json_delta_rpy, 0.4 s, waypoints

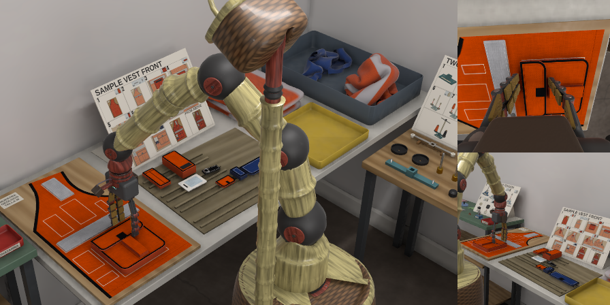R 510 223 58, 0 -1 -100, -100 -3 0, 69. Base. Camera -856 1086 1450, 60 -55 -58, -68 -74 1

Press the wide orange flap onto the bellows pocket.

{"arm": {"position": {"x": 0.1, "y": 0.1, "z": 7.4}}, "base": {"forward": 0.2, "left": 0.1, "turn_left": 0.0}}
